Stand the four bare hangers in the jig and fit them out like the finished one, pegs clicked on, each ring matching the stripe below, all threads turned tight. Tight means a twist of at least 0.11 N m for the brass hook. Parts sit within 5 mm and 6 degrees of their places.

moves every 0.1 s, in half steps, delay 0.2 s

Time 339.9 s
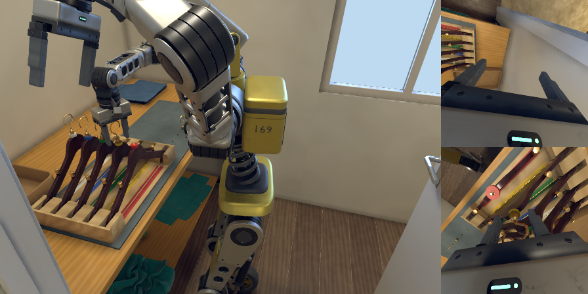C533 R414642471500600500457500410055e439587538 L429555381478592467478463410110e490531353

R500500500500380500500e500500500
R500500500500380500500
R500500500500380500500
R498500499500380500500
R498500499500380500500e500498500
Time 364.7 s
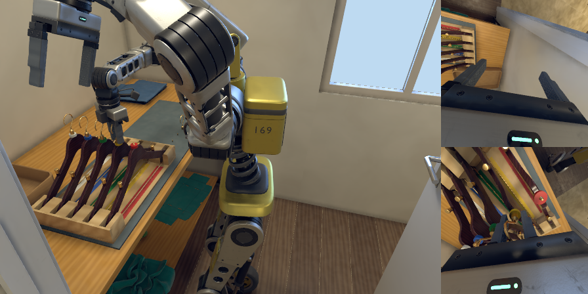C533 R414642471500600501574500433046e439589538 L429555381478592467478463410110e490531353

R502498501
R505488516
R511476536500500500480
R519466562
R527462583
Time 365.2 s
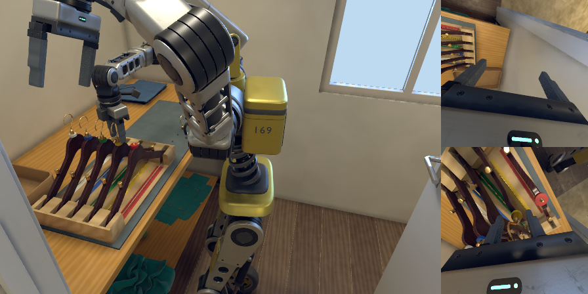C533 R415639475500600500574500432028e441587542 L429555381478592468478463410110e490531353

R534478601498494499500
R540500610500486500500e577506591
R540518613501478498500e586508585
R541528611501474498500
R541536608500472500500
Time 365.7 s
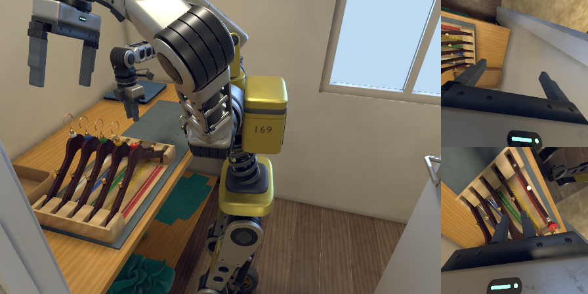C533 R424636501500600500580500440026e459587564 L429555381478592467478463410110e490531353

R539540607500470500500
R539544607501470498500
R541546606501472498500
R539548604500472500500
R539548604500470500500
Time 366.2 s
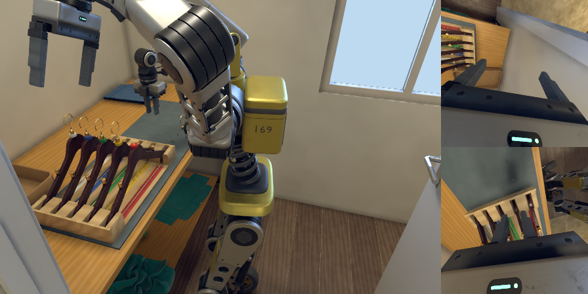C533 R437648533500600499594499466026e489592579 L429555381478592468478463410110e490531353

R539548604502470501500
R539548604502470501500
R539546604500470500500
R538544606501472498500
R539544602501478498500
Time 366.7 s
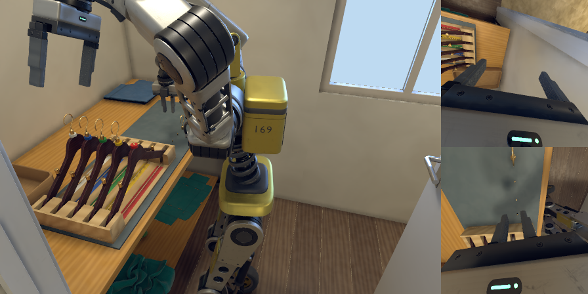C533 R447660559500600499599500490026e514592581 L429555381478592468478463410110e490531353

R534544591502482501500e536498495
R523542562e517502498
R510538533e499502502
R503524512e495502504
hold
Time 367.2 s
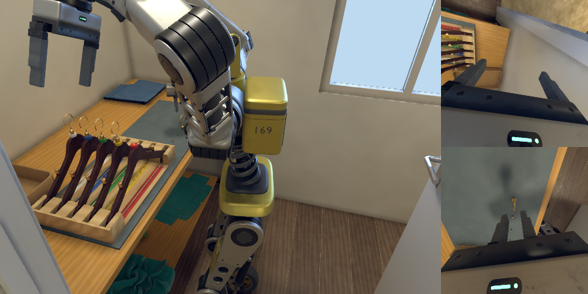C533 R454672579500600500600500503026e521591580 L429555381478592467478463410110e490531353

R500500500500500500500
hold
hold
R498526499500498500500
R496554499
R497574500500498500500
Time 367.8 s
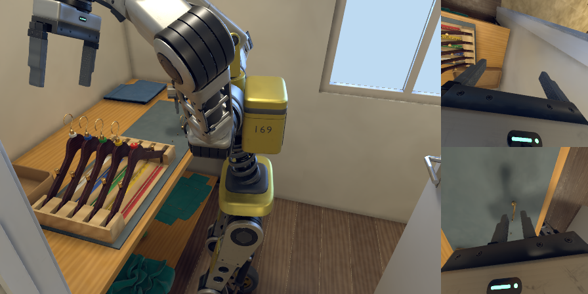C533 R454673580500600500600500503026e520591580 L429555381478592467478463410110e490531353

R499580502
R500568500
R501548498
R500524500
R500508500500500500474
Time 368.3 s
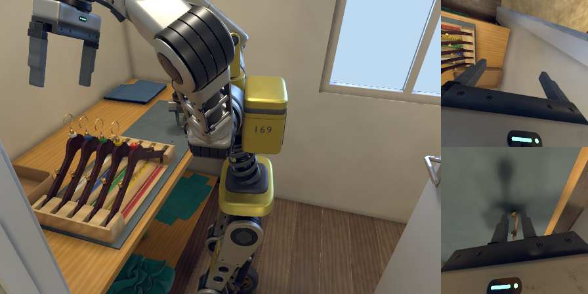C533 R454693580500600500600500504026e511594581 L429555381478592468478463410110e490531353

hold
R500500500
hold
R500496500
R500480500
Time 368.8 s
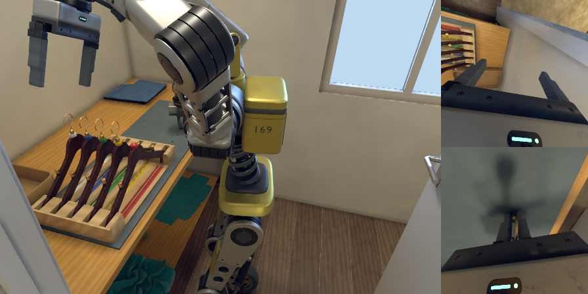C533 R454694580500600500600500504013e511595581 L429555381478592467478463410110e490531353

R498462493
R486452465
R473446432500498500500
R466444409500492500500
R465444401500488500500
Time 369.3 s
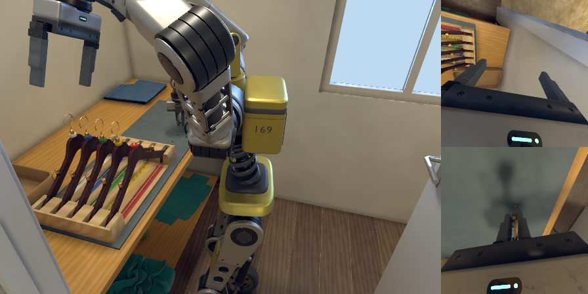C533 R450683570500600500600500506013e513593581 L429555381478592467478463410110e490531353

R466444399498484499500
R467440400498484499500
R470438400500484500500
R473438400500484500500e431498495
R473436400498482499500e418490489
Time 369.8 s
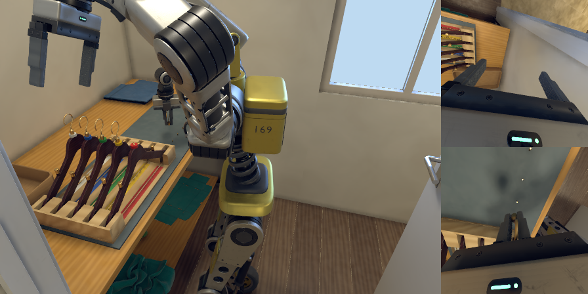C533 R441666542500600500598500520013e502595581 L429555381478592467478463410110e490531353

R475434401500482500500
R479436399500484500500
R479438399498484499500
R479438399498484499500
R480438397500484500500
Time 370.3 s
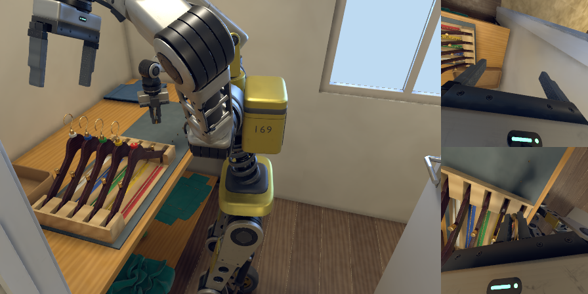C533 R434649515500600500594500535013e478592575 L429555381478592467478463410110e490531353

R482440394500484500500e406468439
R485444394498484499500e411464428
R486450392497484500500
R486456389499484502500
R489470389500486500500
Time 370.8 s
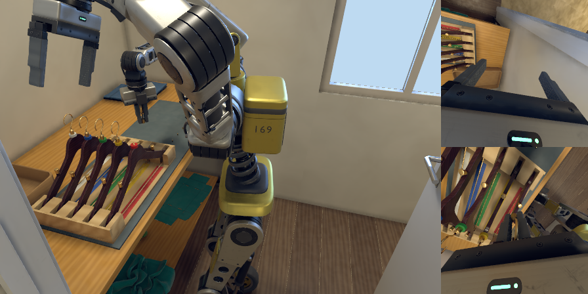C533 R430633486500600500587500549013e452584557 L429555381478592467478463410110e490531353

R492486394500492500500
R495510426499496502500
R498528463e484506468
R500524487
hold
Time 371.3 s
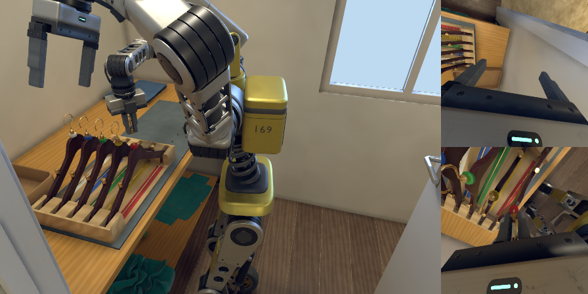C533 R428634466500600501584500554013e439582537 L429555381478592467478463410110e490531353

hold
hold
R500512503
R500522503
R502526501
R502522501
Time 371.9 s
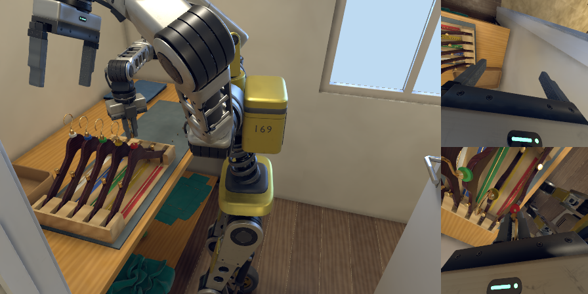C533 R428636466500600500584500554013e439584537 L429555381478592467478463410110e490531353

R500520500
R500516500
R500510500
hold
hold
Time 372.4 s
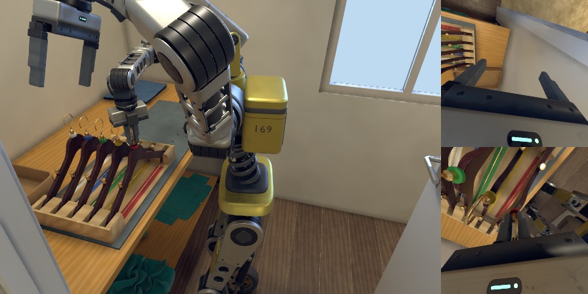C533 R428641466500600500584500554013e439586538 L429555381478592467478463410110e490531353

hold
R500504500500548500500
R500504500500598500500
R500504500500618500500e502490501
R499504502500620500500
R499504502500620500500
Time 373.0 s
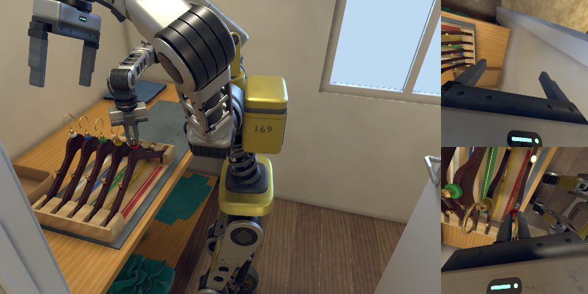C533 R428641466500600500600500500013e439585538 L429555381478592468478463410110e490531353

R500504500500620500500
R500504500500620500500
R500504500500618500500e500492500
R500504500501618498500
R500504500501620498500
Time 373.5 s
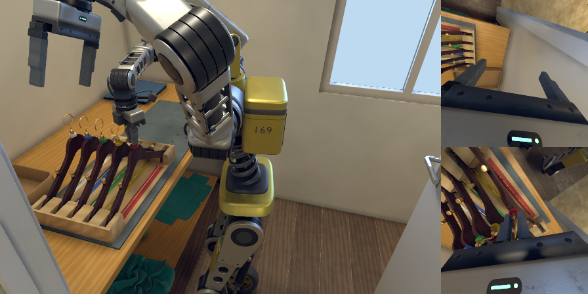C533 R428641466500600500554500416013e439584538 L429555381478592467478463410110e490531353

R502504501500620500500e501490498
R502504501500620500500
R500504500500620500500
R500504500500620500500
R500504500500620500500e501488498
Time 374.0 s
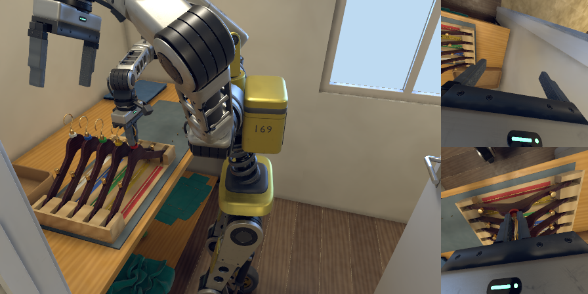C533 R428641466500600500450500414013e439582537 L429555381478592468478463410110e490531353

R500504500500614500500
R500504500500580500500
R500504500500544500540
R500504500500518500540
R500502500500506500528
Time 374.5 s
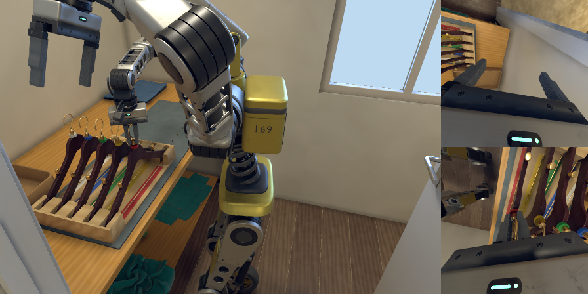C533 R428641466500600500401500489027e440580537 L429555381478592467478463410110e490531353

hold
R500498500500492500500
R500500500500450500500
R500500500500406500500
R500500500500384500500e500502500
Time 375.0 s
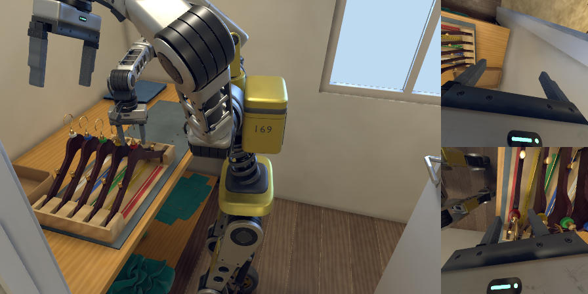C533 R428642466500600500401500485055e439580537 L429555381478592467478463410110e490531353

R500500500500380500500
R500500500500380500500
R500500500500380500500
R500500500500380500500
R500500500500380500500e500502500
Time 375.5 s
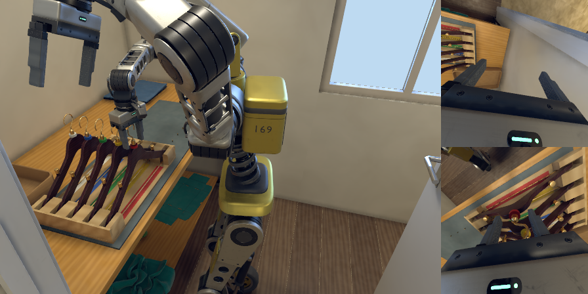C533 R428642466500600500466500406055e439583538 L429555381478592467478463410110e490531353

R500500500500380500500
R500500500500380500500
R500500500500380500500
R500500500500380500500
R500500500500380500500e500500500
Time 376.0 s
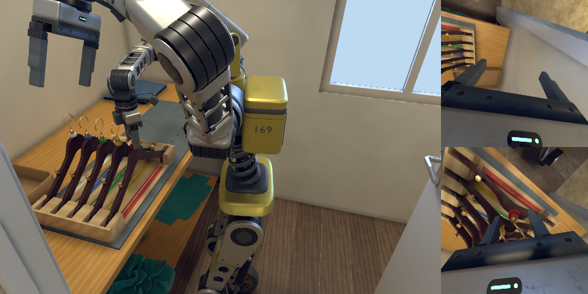C533 R428642466500600500570500429055e439585538 L429555381478592467478463410110e490531353

R500500500500380500500
R500500500500380500500
R500502500500380500500
R500500500500380500500
R500500500500380500500e500500503
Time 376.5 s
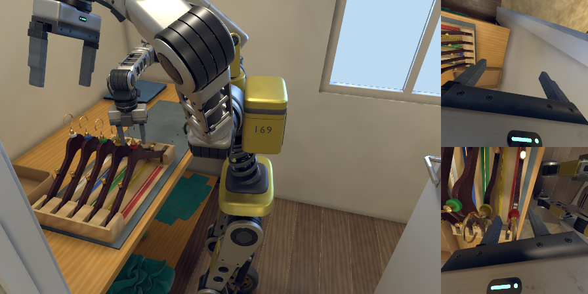C533 R428642466500600500594500533055e439587538 L429555381478592467478463410110e490531353

R500500500500380500500
R500500500500380500500
R500500500500380500500
R500500500500380500500e500502503
R500500500500380500500
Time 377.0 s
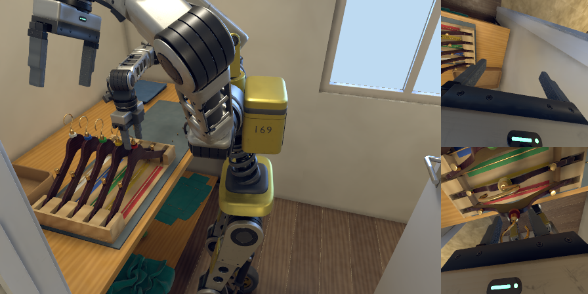C533 R428642466500600500511500599055e439588537 L429555381478592467478463410110e490531353

R500500500500388500500
R500500500498420499500
R500500500498456499460
R500500500500482500460
R500500500500496500466
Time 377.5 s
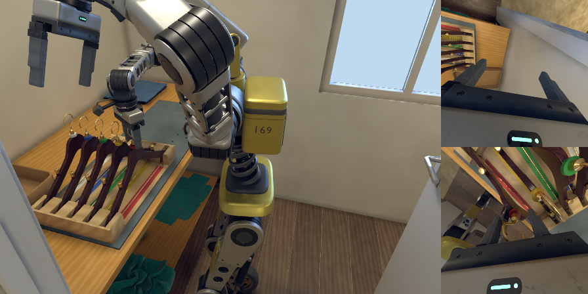C533 R428642466500600500426500567034e439589538 L429555381478592467478463410110e490531353

hold
R500500500500510500500
R500500500500550500500e500492497
R500500500500594500500
R500500500500616500500
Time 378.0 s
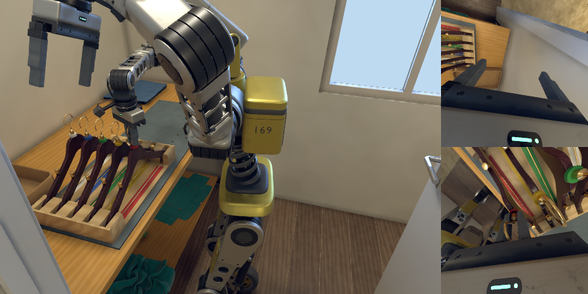C533 R428642466500600500436500577013e439589537 L429555381478592467478463410110e490531353

R500500500502620501500e500494500
R500500500502620501500
R500500500500620500500
R499500502500620500500e502490501
R499500502502620501500
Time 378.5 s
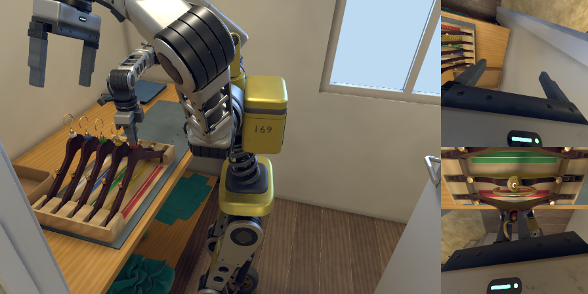C533 R428642466500600500540500592013e439588538 L429555381478592468478463410110e490531353

R500500500502620501500
R500500500502620501500
R499500502501620498500
R499500502501620498500e502486501
R502500501503620500500
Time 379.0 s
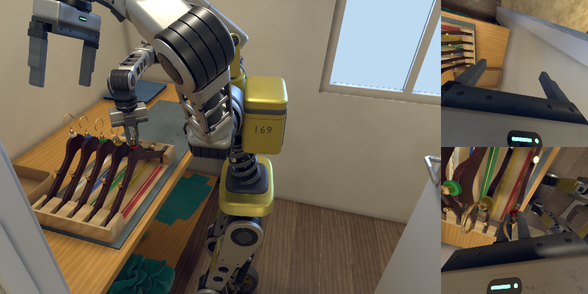C533 R428642466500600500599500515013e439587538 L429555381478592467478463410110e490531353

R502500501503620500500
R502500501501620498500
R502500501501620498500
R502500501501620498500
R502500501500620500500e501486498
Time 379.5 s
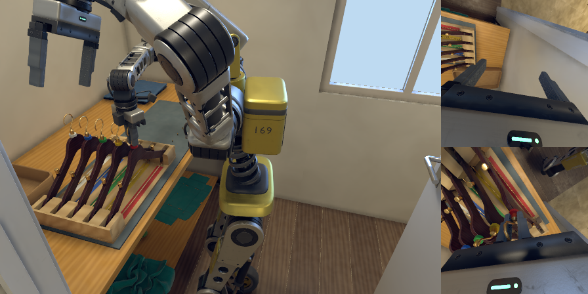C533 R428642466500600500547500412013e439584538 L429555381478592467478463410110e490531353

R500500500501620498500
R500500500501620498500
R500500500500620500500
R500500500500620500500
R500500500500620500500e501486498
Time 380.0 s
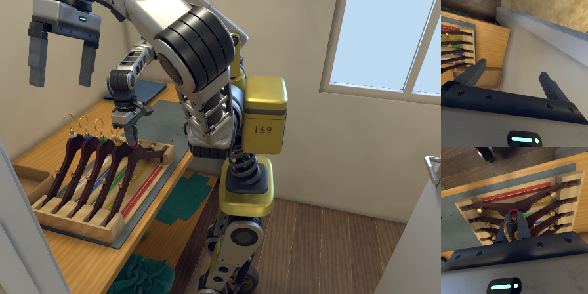C533 R428642466500600500441500419013e439582537 L429555381478592467478463410110e490531353

R500500500500614500500
R500500500500580500500
R501500498500544500540
R500500500500518500540
R500498500500504500525
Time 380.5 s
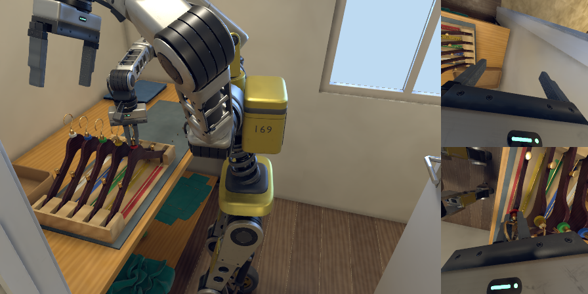C533 R428642466500600500401500487015e439580537 L429555381478592467478463410110e490531353

hold
R500500500
hold
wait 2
R500500500500450500500
R500500500500400500500
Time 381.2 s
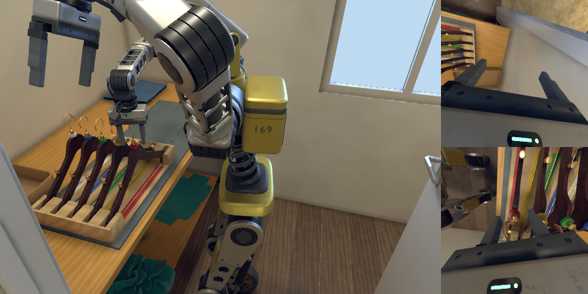C533 R428642466500600500400500491055e439580537 L429555381478592467478463410110e490531353

R500500500500382500500e500504503
R500500500498382499500
R500500500500380500500
R500500500500380500500
R500500500500380500500e498508499
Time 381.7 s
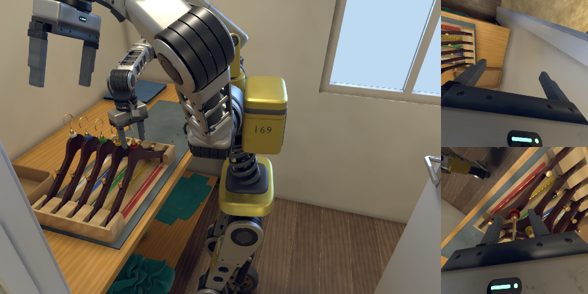C533 R428642466500600500456500410055e439582537 L429555381478592468478463410110e490531353

R500500500500380500500
R500500500500380500500
R500500500500380500500e500504500
R500500500500380500500
R500500500500380500500
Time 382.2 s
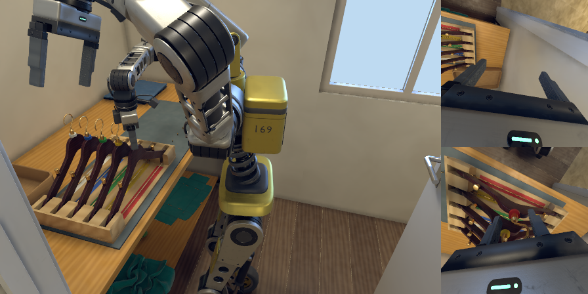C533 R428642466500600500562500422055e439584538 L429555381478592467478463410110e490531353

R500500500500380500500
R500500500500380500500e500500500
R500500500500380500500
R500500500500380500500
R500500500500380500500
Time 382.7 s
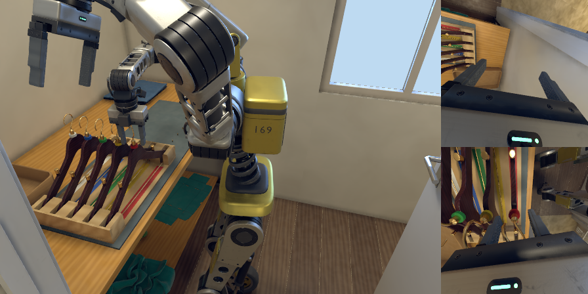C533 R428642466500600500599500511055e439586538 L429555381478592467478463410110e490531353

R500500500500380500500e500500500
R500500500500380500500
R500500500500380500500
R500500500500380500500
R500500500500380500500e500502503
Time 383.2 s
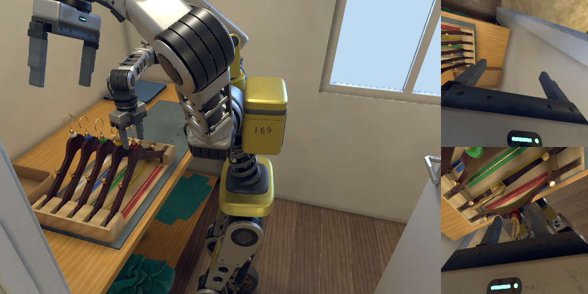C533 R428642466500600500523500597055e439588538 L429555381478592467478463410110e490531353

R500500500500380500500 Le504494501
R500500500500380500500
R500500500500380500500
R500500500500386500500
R500500500498420499500
